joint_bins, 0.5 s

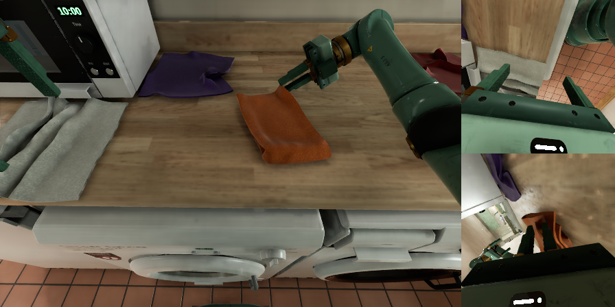R joints 87 20 -42 39 149 -123 58, 653 -144 958, -16 84 -52, -3 -53 -84, 17. L joints 154 62 -103 128 164 -121 17, 372 254 1086, 11 0 -99, -99 1 -11, 108. Torso joints 216. Base. Head 0 52. Camera 197 0 1242, 62 0 -79, 0 -100 0

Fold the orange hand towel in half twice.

123 130 128 141 125 135 131 40 128 128 128 128 128 128 128 251 128 128 128 128 128 128
